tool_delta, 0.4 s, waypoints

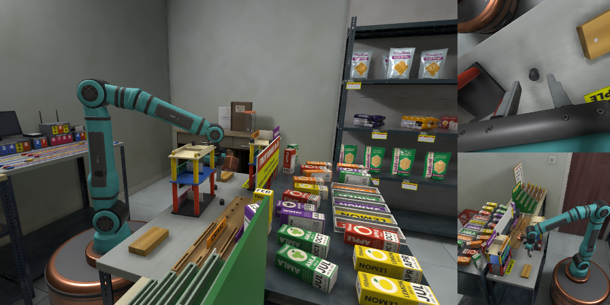R -62 411 1138, 0 100 0, 59 0 81, 46. Base. Camera 458, 0 24 97, 100 -1 0

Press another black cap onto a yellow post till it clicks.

R500500529 B500500500
